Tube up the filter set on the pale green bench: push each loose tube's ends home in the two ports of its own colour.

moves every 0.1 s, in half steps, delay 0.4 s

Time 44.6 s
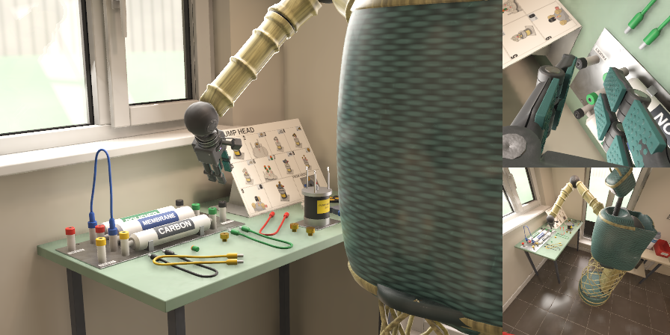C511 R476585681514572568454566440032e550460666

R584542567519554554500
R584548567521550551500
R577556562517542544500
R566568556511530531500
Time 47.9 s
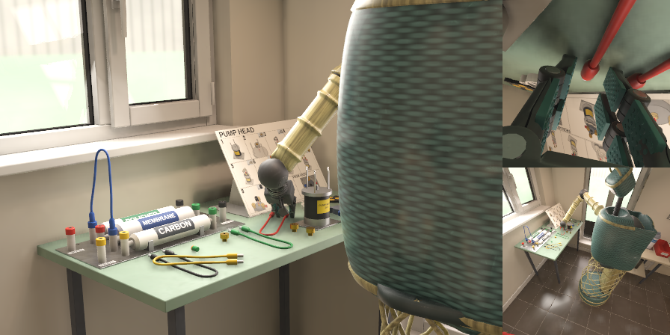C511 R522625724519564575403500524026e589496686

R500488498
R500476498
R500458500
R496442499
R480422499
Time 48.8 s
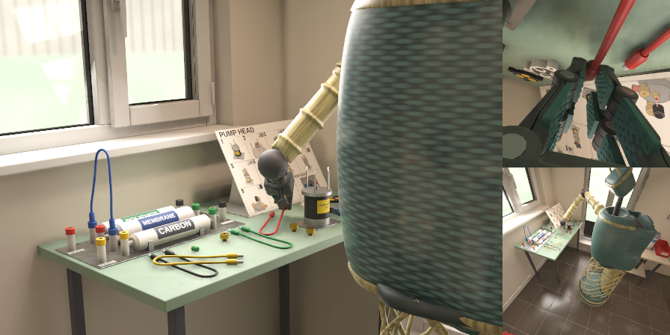C511 R522616724518564574403500524014e594492685

R464414504498450462500
R470416505496440454500
R475416506496438452500
R475416506496438452500
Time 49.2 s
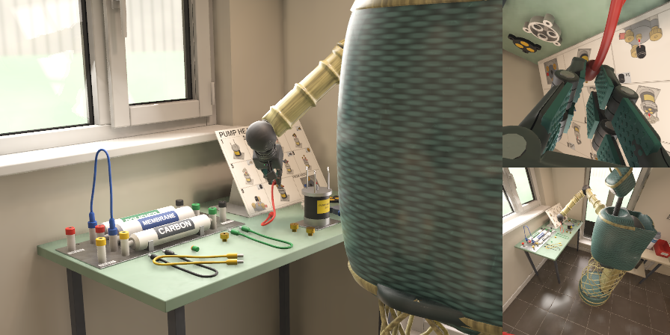C511 R513595724518564575403501523014e595482683

R473416507498438454500
R473416507496440454500
R474418504496440452500e511422456
R474418502496438452500e504420451
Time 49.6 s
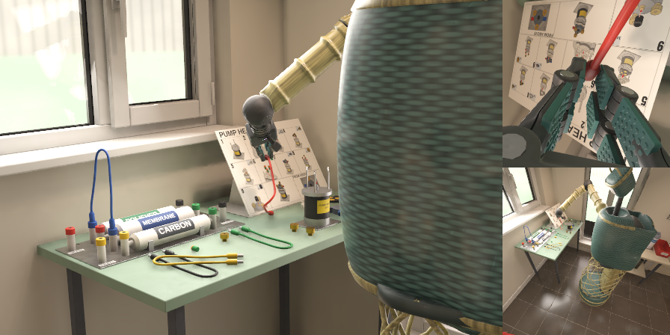C511 R506576726506562578407533481014e598468678

R471420499496438452500e504426451
R470430491496438452500
R466442477496440454500
R456454453502444461500
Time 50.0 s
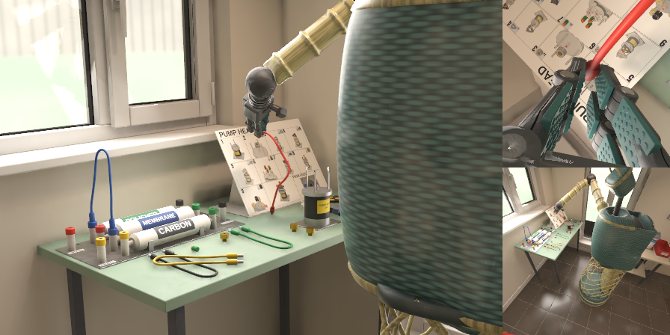C511 R500559727492564576442559444014e602452670

R447466428507448466500
R442482408509452470500
R438494397509452472500
R435502393509452472500
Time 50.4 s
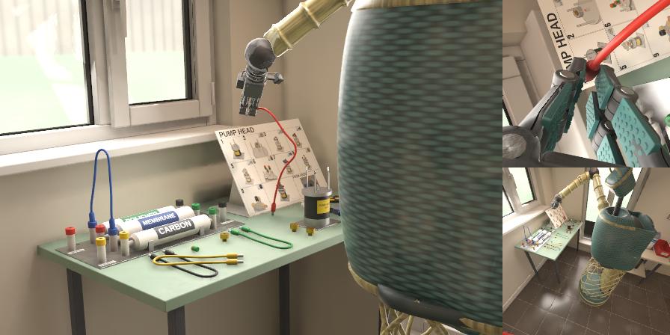C511 R494543725482571568496569428014e601437659

R437506393512452474500
R437510391512452474500
R437512391514452473500
R439514393516452473500
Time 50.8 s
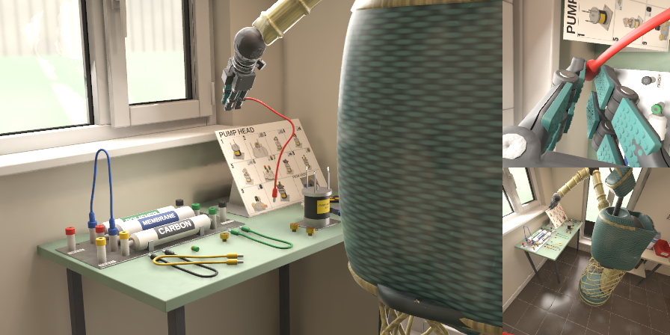C511 R481539707474572565539569439014e592427650

R440518395516452475500
R440522395516452477500e429488461
R440526397516450477500
R438530397518450477500
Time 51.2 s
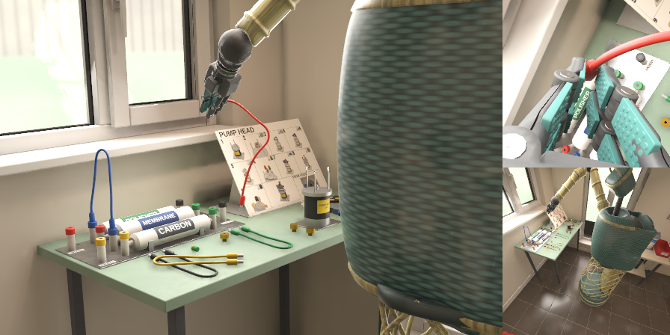C511 R467541683466571561570563466014e576420641

R438532395521452478500
R440530398521454480500
R446530408519458481500
R460524432514468486500e442506459
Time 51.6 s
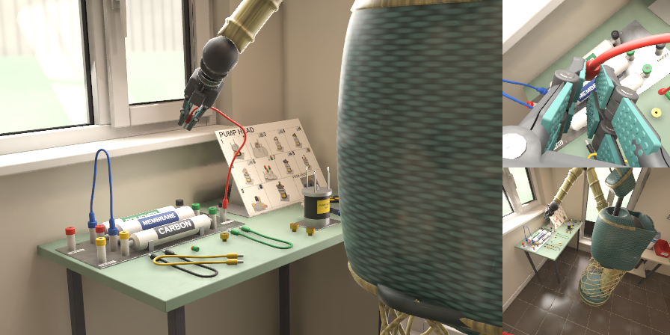C511 R454545660458571556587550503014e559416631

R475514458509480492500e468506477
R489506482504490497500e486502490
Re496500499
hold
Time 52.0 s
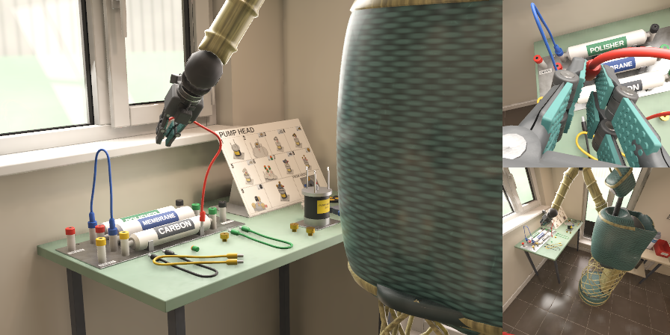C511 R441552638450570552586532540014e540416617

hold
hold
hold
hold
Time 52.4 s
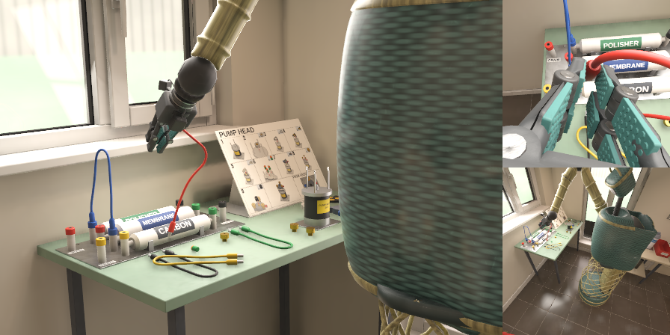C511 R437555633448570550583527549014e535416614

R502498502
hold
hold
hold
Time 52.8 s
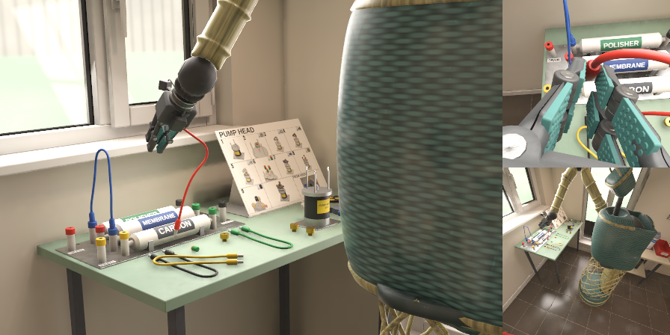C511 R437555633448570550583527549014e535416614

hold
hold
hold
hold
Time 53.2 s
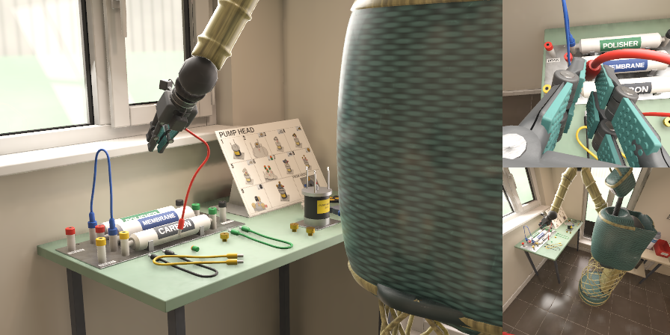C511 R438554633448570550583527549014e536416615

hold
hold
hold
hold
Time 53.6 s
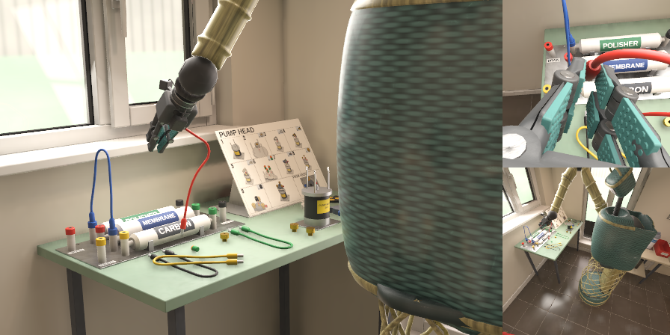C511 R438554633448570550583527549014e536416615

hold
hold
hold
hold
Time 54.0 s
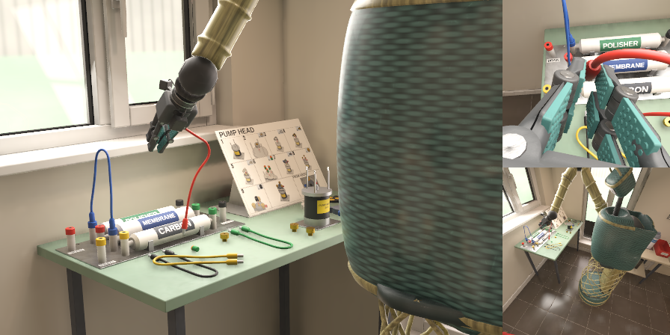C511 R438554633448570550583527549014e536416615

hold
hold
hold
hold
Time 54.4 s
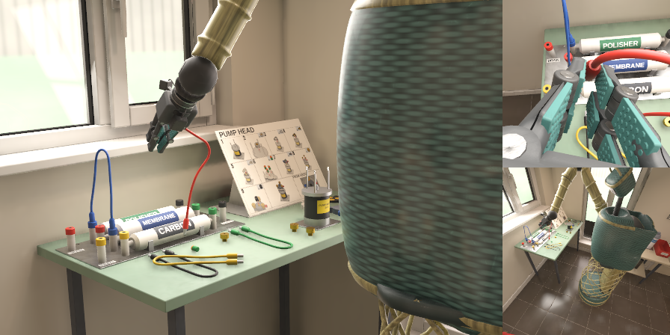C511 R438554633448570550583527549014e536416615

hold
R491508508502502498500
R483518517499506496500
R477538520499512494500
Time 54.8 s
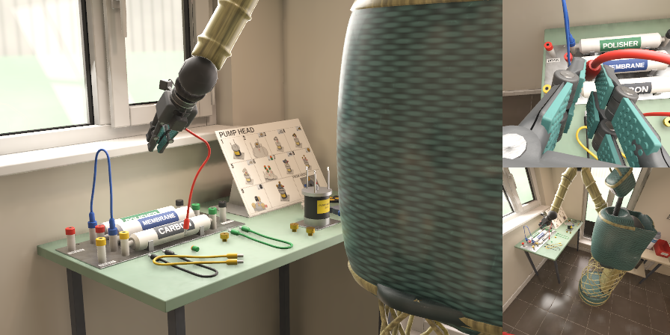C511 R438554633448570550583527549014e536416615

R475556520499516492500e438536490
R473568511498518490500
R467568499498520490500
R444560493498526490500
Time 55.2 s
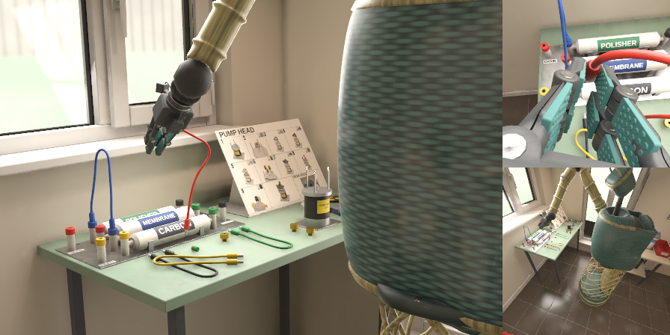C511 R435557636451571551585525546014e533418614

R419552489500530488500e405570463
R409550489500532486500
R409552491498532486500
R415554498500534486500
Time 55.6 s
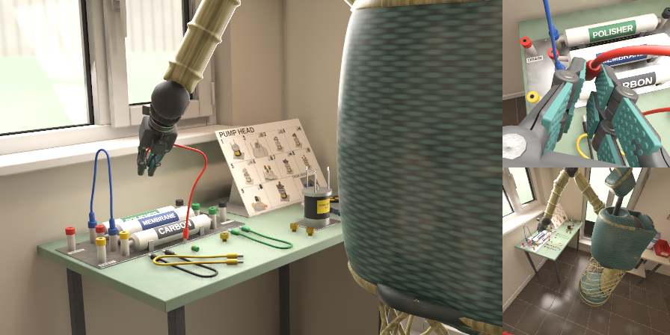C511 R428572638465575556593520532014e517427610

R418556506502534488500
R424558521502530489500
R435556535503522491500
R459550556503514495500
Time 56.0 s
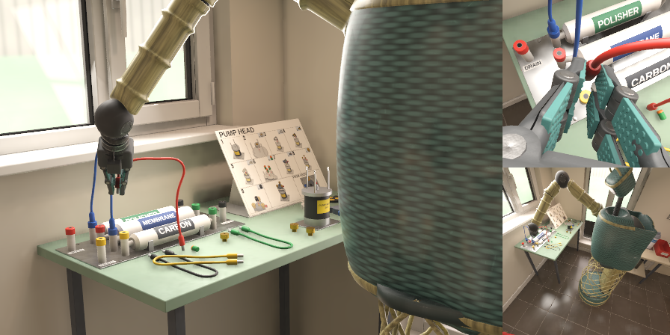C511 R409583636488578561599509508014e497445605

R480540562504506499500
R494524550e494532513
R503512530e499510506
R504502513
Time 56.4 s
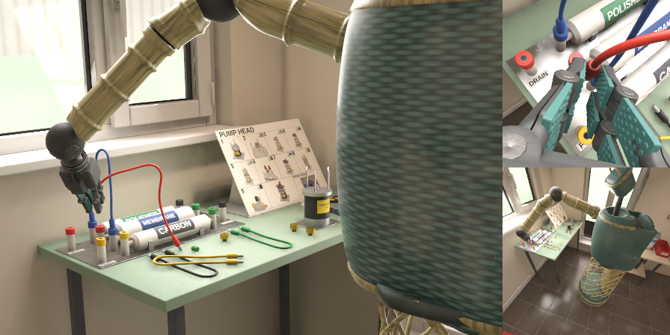C511 R393596642508578563599500487014e482472605

R503500506500500500500
hold
hold
hold
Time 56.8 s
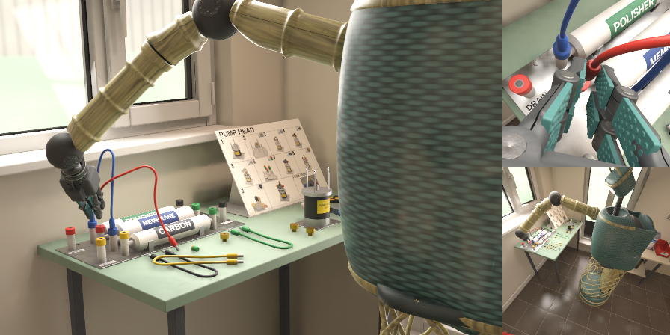C511 R392601651509577564599500485014e480481608

hold
hold
hold
hold
